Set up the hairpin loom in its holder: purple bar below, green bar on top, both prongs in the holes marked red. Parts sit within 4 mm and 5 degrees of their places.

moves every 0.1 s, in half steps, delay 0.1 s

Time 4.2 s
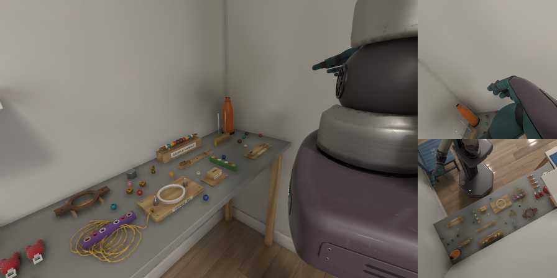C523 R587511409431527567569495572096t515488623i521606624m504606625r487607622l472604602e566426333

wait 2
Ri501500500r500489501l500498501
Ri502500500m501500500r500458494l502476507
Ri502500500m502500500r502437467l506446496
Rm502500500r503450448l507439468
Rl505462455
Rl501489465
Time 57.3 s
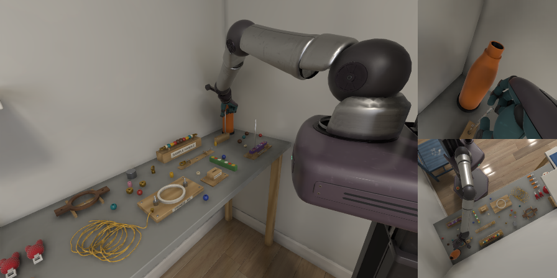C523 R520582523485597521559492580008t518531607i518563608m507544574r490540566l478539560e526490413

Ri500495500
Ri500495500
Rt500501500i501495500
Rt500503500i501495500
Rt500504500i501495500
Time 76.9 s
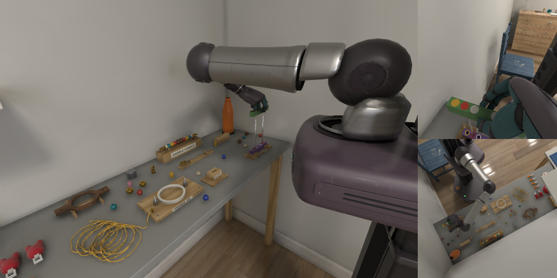C523 R558561478536584541575500434015t516531624i524561625m506561625r490543556l478541551e497505389

R504512501486504516500
R504516501486504516500
R504516501
R501516498496502505500
R501514498
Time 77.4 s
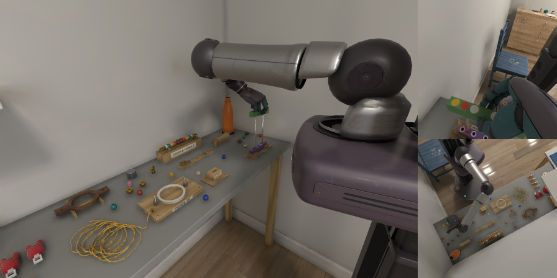C523 R558564478530589534573501432015t516531624i524561625m506561625r490543556l478541551e501503393

R501512498
R503510499
R504506499
R506502500
R508498501
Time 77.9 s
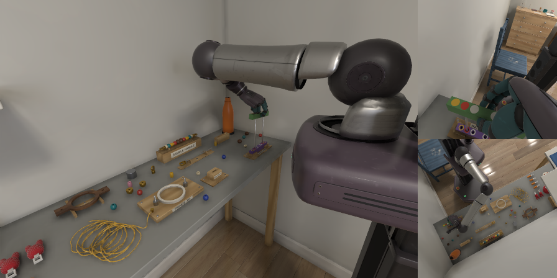C523 R558567478530589533573501432015t516531624i524561625m506561625r490543556l478541551e501504394

R508498501t501516495
hold
hold
R499502497506500496500
R498504495510500491500
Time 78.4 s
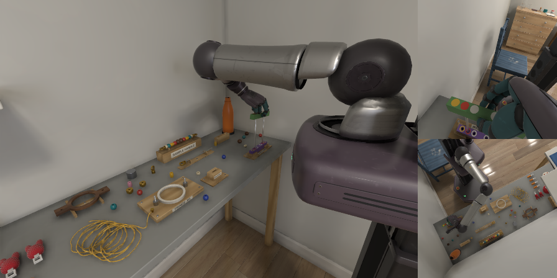C523 R559567478530589533573501432015t516531624i524561625m506561625r490543556l478541551e501504394

R498506495513500488500
R498506493512500489500
R499504496509500493500
hold
hold
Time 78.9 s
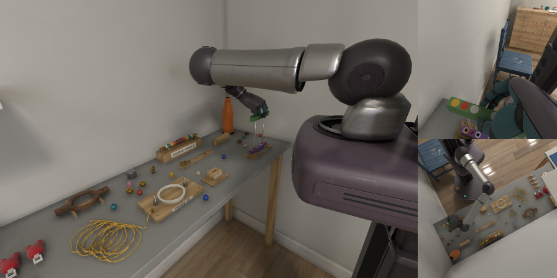C523 R559568478536584540573501432015t516531624i524561625m506561625r490543556l478541551e498508390

R501500498
hold
hold
hold
R499504496500498500500
R496508494498494499500
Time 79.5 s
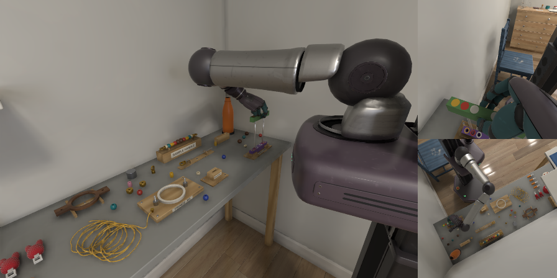C523 R559568478536584540573501432015t516531624i524561625m506561625r490543556l478541551e498508390

R494512494499494497500
R496512494e494520494
R497510497
R501508498500498500500
R504506495
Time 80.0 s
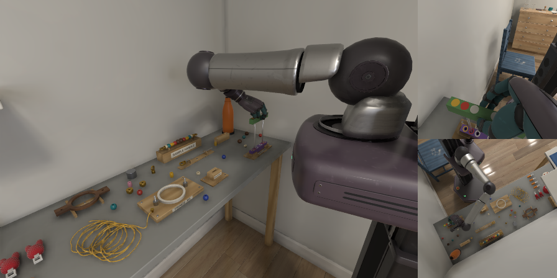C523 R558570477536584541575500434015t516531624i524561625m506561625r490543556l478541551e497511389

R510502491
R510500489
R510500489
hold
hold
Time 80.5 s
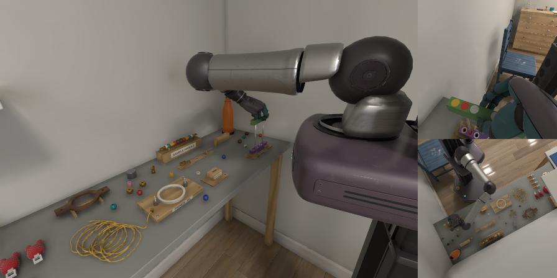C523 R559571476536584541576500435015t516531624i524561625m506561625r490543556l478541551e496510388

hold
hold
hold
Rt500516495m500493498
hold
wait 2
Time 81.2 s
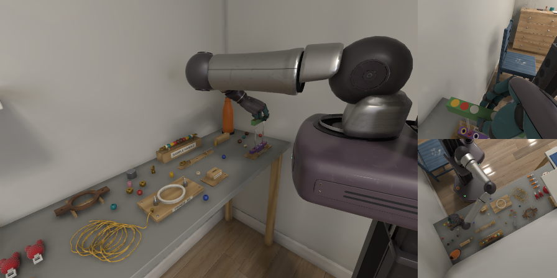C523 R559571475536584541576500435015t515531624i524561625m507561625r490543556l478541551e496510387

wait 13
Rt501509498i499496499m499496499
Rt500501500i500499500m500499500
Rt500498500i500502500m500502500
Rt500496500i500504500m500504500
Rt500491500i500510500m500512500r500499502l500500502
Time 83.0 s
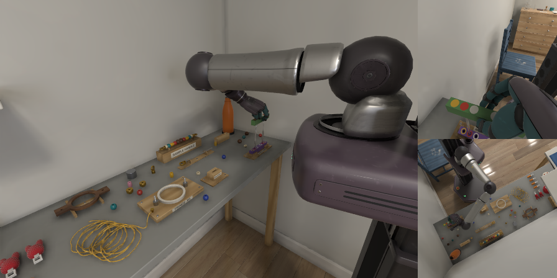C523 R559571475536584541576500435019t516529624i524563625m507563626r490543556l478541551e496510387

Rt500481500i500519500m500520499r500498504
R503498499t500485500r500499503l501498505
Rm499509500r500499506l500499503
Rl501497504
Rr500500504l501499503
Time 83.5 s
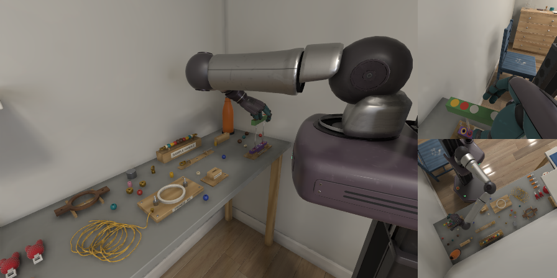C523 R559571475536584541576500435056t515511624i524582625m506583625r490541562l478540556e496510388

Rr500500502
Rr500500502l500500502
hold
Rl500500501
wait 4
R499490496
R495474490
R489452483
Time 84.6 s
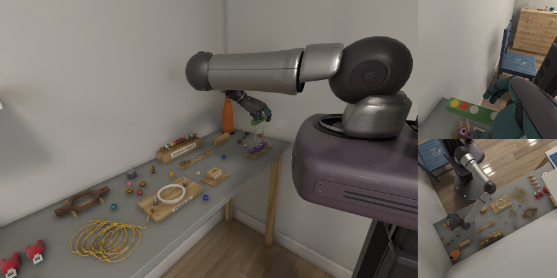C523 R559570475536584541576500435057t515511624i524582625m506583626r490541566l478539559e496510387

R484434479
R485422478
R486420480
R489428483
R491440488
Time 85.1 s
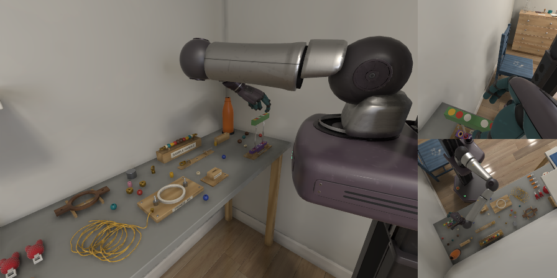C523 R556555471535584541576500435057t515511624i524582625m506583626r490541566l478539559e494501382

R496454492
hold
R501488496
hold
hold
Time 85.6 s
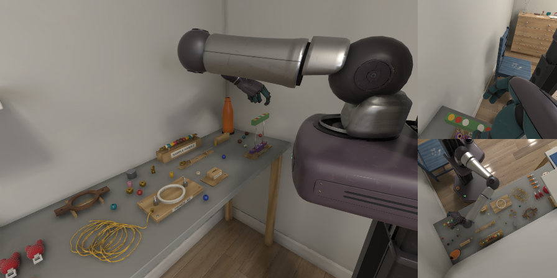C523 R555550470536584541576500435057t515511624i524582625m506583626r490541566l478539559e493498381

hold
hold
hold
hold
hold
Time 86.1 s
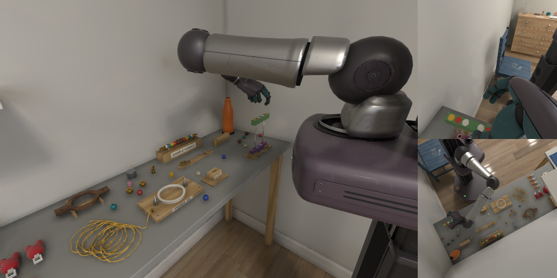C523 R555550470536584541576500435057t515511624i524582625m506583626r490541566l478539559e493498380

hold
hold
hold
hold
hold
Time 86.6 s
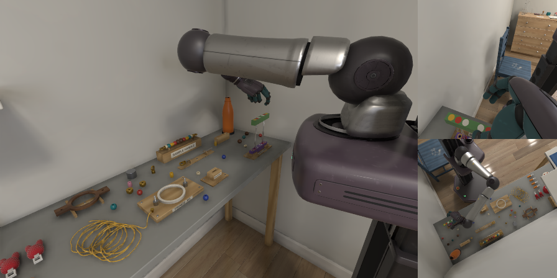C523 R555550470536584541576500435057t515511624i524582625m506583626r490541566l478539559e493498380

done
